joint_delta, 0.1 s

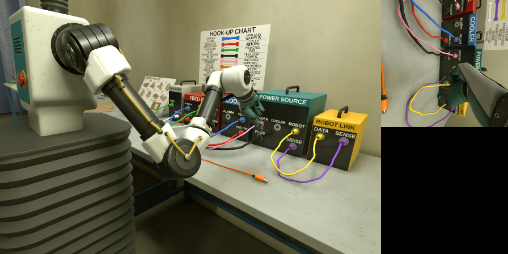R joints 21 31 118 25 -87 -42, 525 -380 167, 33 -52 -79, 76 64 -10, 13, tips 15 27 124, 15 67 125, 6 44 74, -10 40 66, -21 39 60. Torso joints 319. Base. Camera -200 -722 377, 70 66 -28, 69 -72 3

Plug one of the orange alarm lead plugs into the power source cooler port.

R437559519487537639499t500500500i500500500m500500500r500500500l500500500 B500500500
